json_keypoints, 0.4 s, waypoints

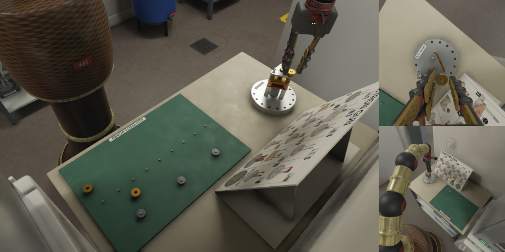R 683 430 158, -1 -1 -100, 76 65 -1, 29. Base. Camera 935 -236 666, -45 44 -78, 68 73 2
{"arm": {"points": [683.5, 430.9, 278.4, 664.3, 414.3, 158.6, 701.1, 445.9, 158.1]}, "base": [0.0, 0.0, 0.000]}

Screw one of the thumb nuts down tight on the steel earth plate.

{"arm": {"points": [683.5, 430.4, 273.6, 683.5, 406.1, 153.6, 681.4, 454.7, 153.6]}, "base": [0.2, 0.0, 0.000]}
